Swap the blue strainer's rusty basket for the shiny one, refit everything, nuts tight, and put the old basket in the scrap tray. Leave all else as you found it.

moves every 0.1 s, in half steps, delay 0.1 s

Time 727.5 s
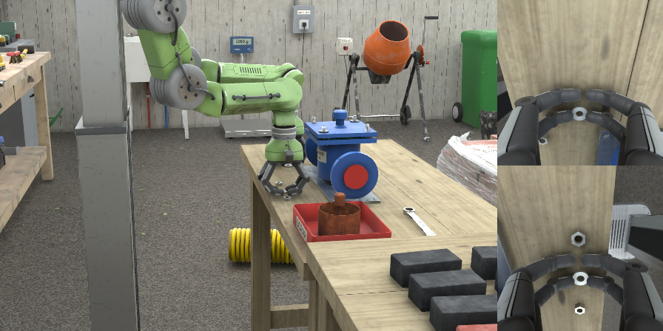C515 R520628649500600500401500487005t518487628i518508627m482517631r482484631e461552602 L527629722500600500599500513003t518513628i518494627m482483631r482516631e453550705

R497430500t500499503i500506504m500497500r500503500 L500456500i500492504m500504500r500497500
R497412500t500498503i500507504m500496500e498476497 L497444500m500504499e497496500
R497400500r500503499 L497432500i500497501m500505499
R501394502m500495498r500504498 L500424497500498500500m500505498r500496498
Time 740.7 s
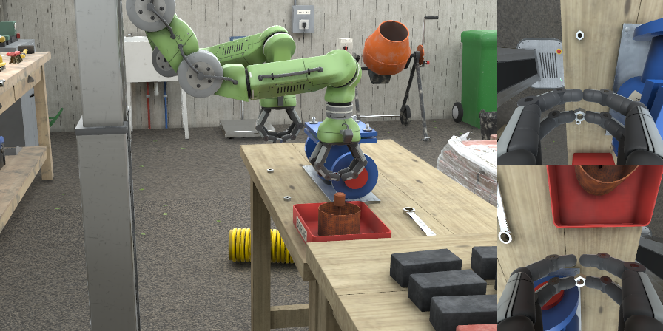C515 R549605615501600500401501487000t518490628i518505627m482514630r482486630e472544608 L519594675501600500599499511000t518510628i518496626m482486630r482514630e451546706

R494426533500520500500 L561418518501524502500t500504502i500494503m500503499r500497499
R490434548501530502500t500499501i500501501m500492497r500508497 L583438525500532500500t500503501i500496502m500505498r500495498
R486448561501538502500t500496502i500506503m500497499r500503499 L595460529500536500500t500499499i500502499m500509496r500491496
R486460571501544502500 L602480531500540500500t500496498i500506497m500511494r500489494
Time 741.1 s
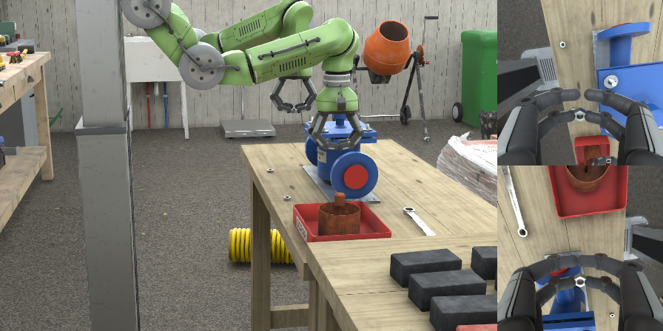C515 R548590624501600500400501504000t518490628i518505627m482514630r482486630e474541609 L533579679500600500600500492005t518513629i518492629m482486631r482515631e465538701

R485468576501546502500t500499500i500501500m500493496r500507496e509500506 L605492532500542500500t500496498r500489494e587466488
R486474581500548500500t500504498i500495497m500489494r500511494e518498515 L605498532502542499500i500503498
R485480576500548500500e519498516 L604498530500540497500
R484482572501546502500r500511495 L602500531500540497500t500503502i500496502m500505498r500495498
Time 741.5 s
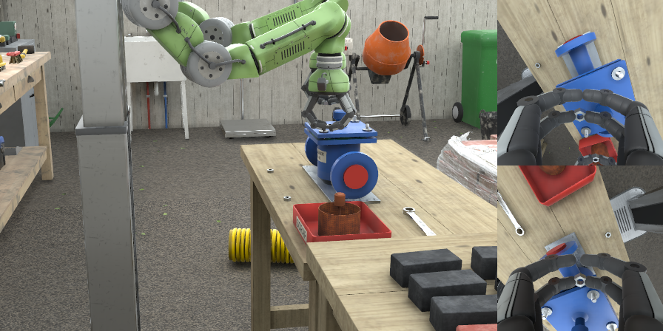C515 R545584640501600499407501538000t518489628i518506627m482514630r482486630e476541612 L556577686499600500593501463000t518510628i518496626m482486630r482514630e485531699

R486482561501538502500m500489495 L586504525499534496500t500504502i500494503m500503499r500497499
R489486544501526502500 L557516516499522496500t500503501i500496502m500505498r500495498
R493492525502516499500t500499500i500501500m500492496r500508496 L527520508500512497500t500499499i500502499m500509496r500491496
Rt500496502i500506503m500497499r500503499 Lt500496498i500506497m500511494r500489494
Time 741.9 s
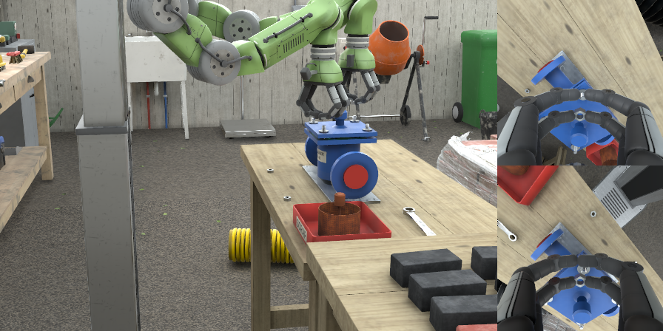C515 R543581651500600499420500559000t518491628i518504626m482514630r482486630e479541614 L572580690499600500583501444005t518513629i518492629m482486631r482515631e496528700

Rt500496502 Lr500489494
Rt500499501i500501501m500493497r500507497 Li500503498
Rt500503498i500495497m500489494r500511494
Rt500504498 Lt500501501i500499501m500508496r500492496
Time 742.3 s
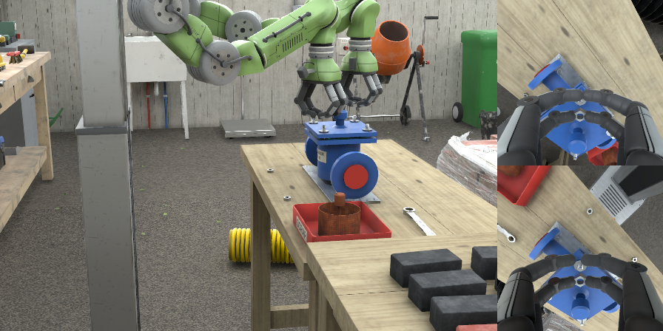C515 R543580652501600500421501561005t518488629i518508628m482514631r482485631e479541614 L572580690500600500582500443000t518510628i518496626m482486630r482514630e496529700

L500500500t500504502i500494503m500503499r500497499
R501500502r500511495 L500500500
Ri500499500 L498500501t500501500i500499500m500507497r500493497
Lt500496498i500505497m500511494r500489494
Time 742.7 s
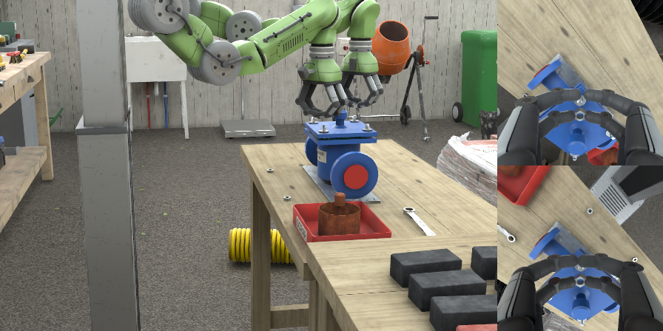C515 R543581652500600500421501561000t518490628i518504626m482514630r482486630e479541615 L572580690500600500582500443005t518513629i518492629m482486631r482515631e496529700

hold
Lr500489494
hold
R497506500m500490495r500510495 L497504500
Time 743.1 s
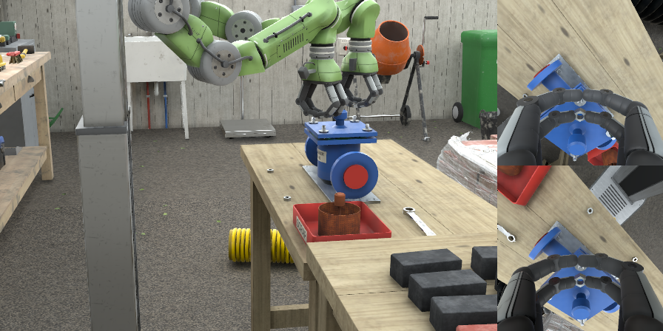C515 R543581652501600500421501561000t518491628i518504626m482514630r482486630e479541615 L572581691500600500582500443000t518510628i518496626m482486630r482514630e496529700

R496516498 L497516500t500501501i500499501m500508496r500492496
R496522498 L497522500t500504502i500494503m500503499r500497499
R497522500 L497522500
R498516501 L500516500t500501500i500499500m500506497r500493497
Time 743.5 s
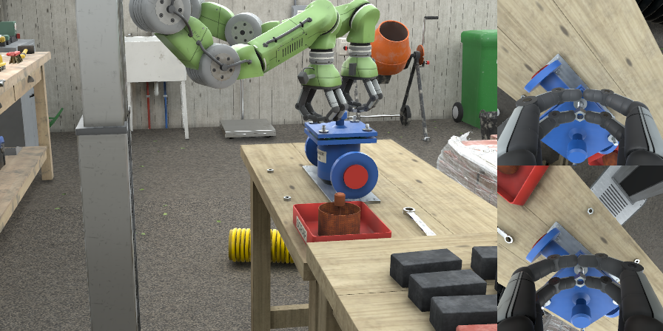C515 R543585652500600500421500561000t518491628i518504626m482514630r482486630e479543614 L572585690500600500582500443004t518512629i518492628m482486631r482515631e496531700

R498510501 L500510500t500497498i500505497m500510494r500489494
R497506500 L498504501t500496498m500511494
R497502500t500499500 L496502501r500489494
R496502498t500499500 Li500502499
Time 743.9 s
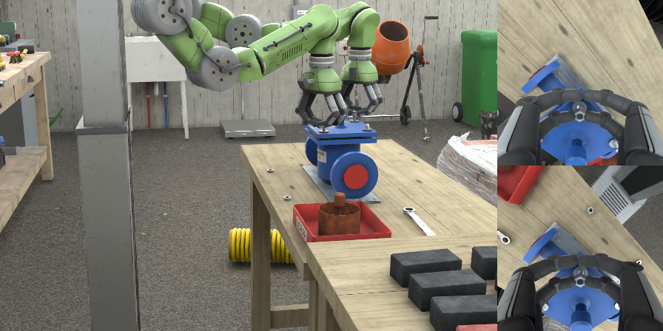C515 R543586652501600500421500561000t518490628i518504626m482514630r482486630e478544614 L572587691500600500582500443000t518510628i518496626m482486630r482514630e496531700

Rt500500499 L499500498
R499504498 L499504498
R500506500t500501500m500489495r500511495 L499508498
R498506501t500501500 L498506501t500503501i500496502m500505498r500495498
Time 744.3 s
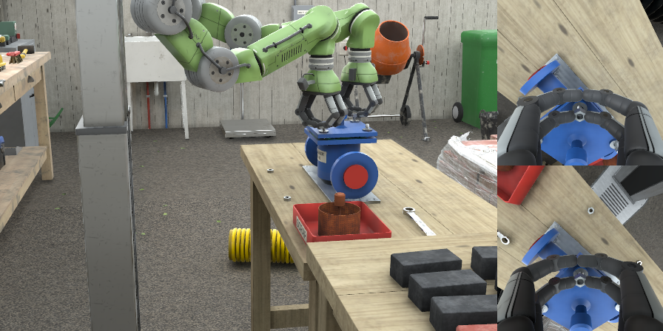C515 R543588652500600500421500561000t518490627i518504626m482514630r482486630e478544614 L572588690500600500582500443000t518509628i518496626m482486630r482514630e496532700

Lt500504502i500494503m500503499r500497499
Lt500503501i500496502m500505498r500495498
Lt500499499i500502499m500509495r500491495
Rr500510495 Lt500496498i500506497m500511494r500489494
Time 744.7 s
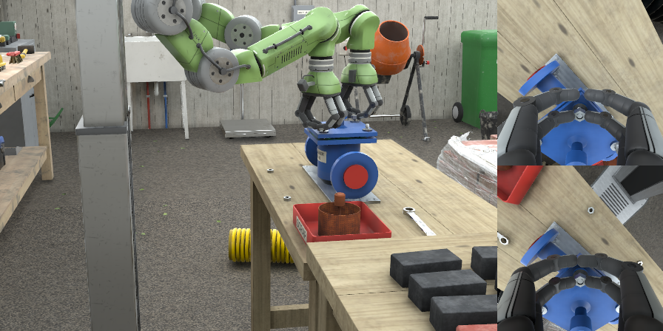C515 R543588652500600500421500561000t518490628i518504626m482514631r482486630e478544614 L572588690500600500582500443005t518513629i518492628m482486631r482514631e496532700

Rm500490495
hold
R497498500
Lt500501501i500499501m500509496r500492496
Lt500504502i500494503m500504499r500497499
hold
Lt500501500i500499500m500507497r500493497
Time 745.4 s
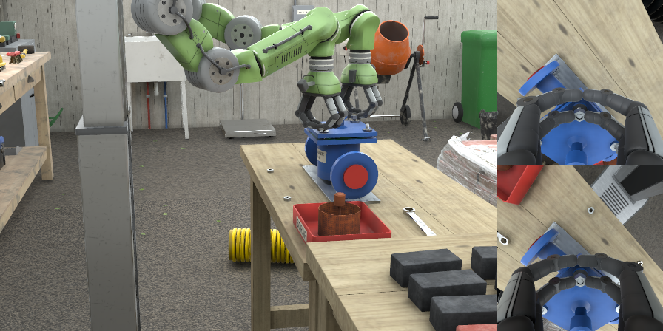C515 R543588652500600500421501561000t518490628i518504626m482514631r482486630e478544614 L572588690500600500582500443002t518512629i518493628m482485631r482514631e496532700

Ri500501500 Lt500498498i500503498m500509495r500491495
Rt500498501i500504502m500494497r500506497 Lt500500499i500500499m500506496r500495496
Rt500492503i500511503m500501499r500499499 Lt500505501i500492502m500499499r500502499
Rt500489503i500515504m500506500r500494500 Lt500509503i500486503m500494500r500507500
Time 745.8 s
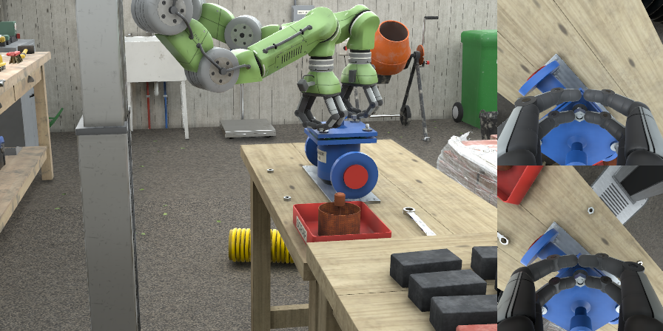C515 R543588652500600500421500561004t518488629i518508628m482514631r482485631e478544614 L572588690500600500582500443006t518513628i518491628m482485630r482515630e496532700

Ri500513503m500507500r500493500 Lt500508502m500493500r500507501
Rm500507500r500494500 Lm500494500
Rm500503500r500497500 Lm500497500
hold
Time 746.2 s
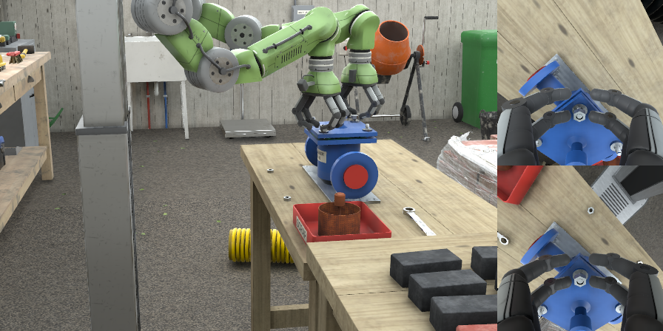C515 R543588652501600500421501561026t518479631i518520631m482522630r482479630e478544614 L572588691500600500582500443025t518521630i518480630m482478630r482521631e496532700

R497498500 L497496500
R497488500 L496478501m500501500
R493478497500496500500 L488460501500498500500
R480480485500480500500 L458466510500486500500
R464488469500462500500 L423482519500474500500
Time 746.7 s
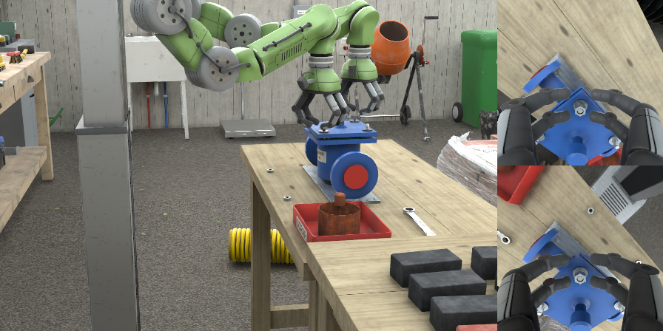C515 R542585651501600500419500558026t518479631i518521631m482521630r482479630e476543613 L571583691500600500583500445025t518521630i518480630m482479630r482521631e493531700

R450496459500450500500 L402492524500466500500
R445498456500444500500 L396496526500464500500
R445504456498442501500 L397502528501464502500
R450514457498444501500 L400504528500464503500
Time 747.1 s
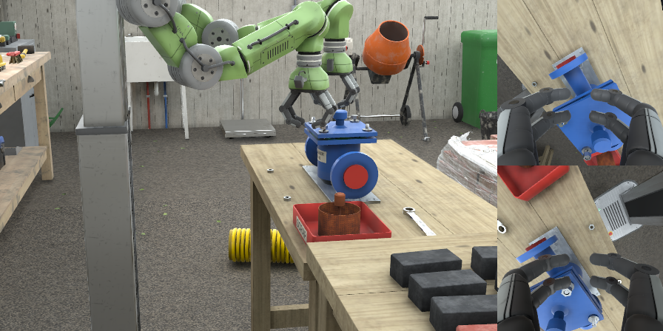C515 R532584642501600500403500525026t518479631i518521631m482521630r482479630e465541606 L551581696502600500594499467025t518521630i518480630m482479630r482521631e473536703

R456530462498450501500 L402506527500464503500
R464544469498460501500 L401512525500464503500
R475556478500474500500 L405526525501466502500
R484564487500486500500 L410542524501468502500
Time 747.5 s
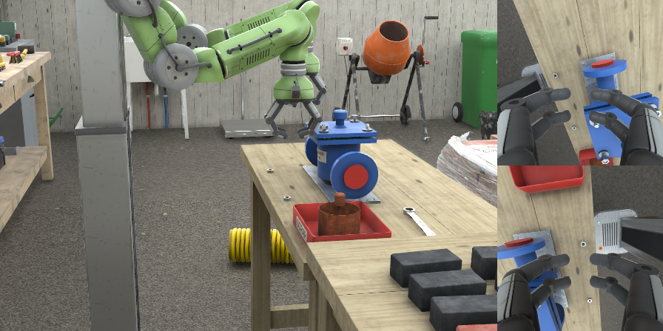C515 R523591635500600500400500491026t518479631i518521631m482521630r482479630e455542601 L531583702501600500600499492025t518521630i518480630m482479630r482521631e453539705

R492566496500494500500 L422560521500474503500
R497568500 L438576516500478503500
R500568500 L459590511501484502500
R500568500 L476596507
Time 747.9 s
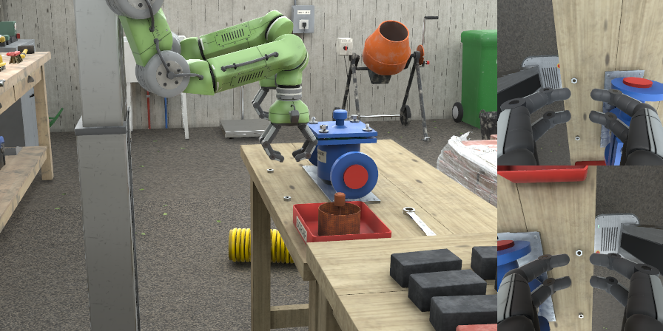C515 R522606634499600500401499487026t518479631i518521631m482521630r482479630e453546601 L515596706500600500599500511025t518521630i518480630m482479630r482521631e438544705

R500560500 L488596504500496500500
R500550500 L496592501
R500536500 L497572500
R499526498 L497548500
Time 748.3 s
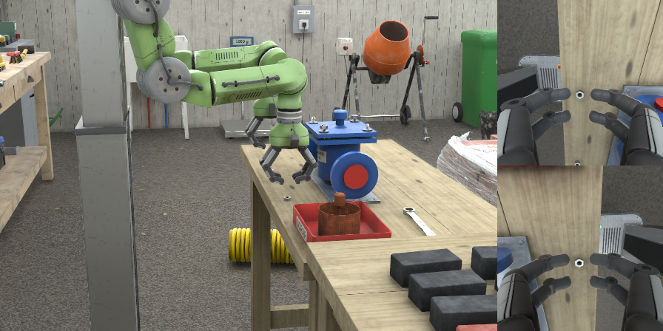C515 R522618634499600500401499487026t518479631i518521631m482521630r482479630e454549601 L513617706500600500599500513025t518521630i518480630m482479630r482521631e437548705

L497522500
R497504500 L500506500
hold
hold
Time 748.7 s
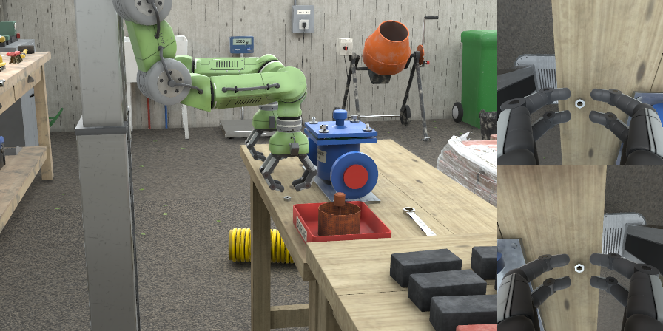C515 R522621634500600500401500487026t518479631i518521631m482521630r482479630e454549601 L513621706500600500599500513025t518521630i518480630m482479630r482521631e437549705

R502506499 L499506498
R502514499 L499516498
R502524499 L499524498
R501528502 L500528500
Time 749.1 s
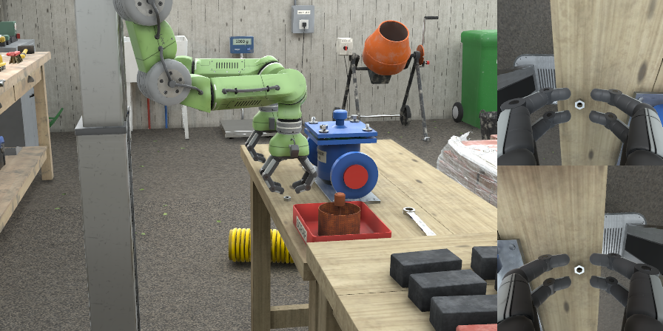C515 R522623634500600500401500487026t518479631i518521631m482521630r482479630e454549601 L513623706500600500599500513025t518521630i518480630m482479630r482521631e437549705

R498528501 L500526500
R500522500 L498522501
R499514498 L497514500
R497506500t500504500i500497500m500497500r500503500 L499506498t500497500i500502500m500502500r500497499
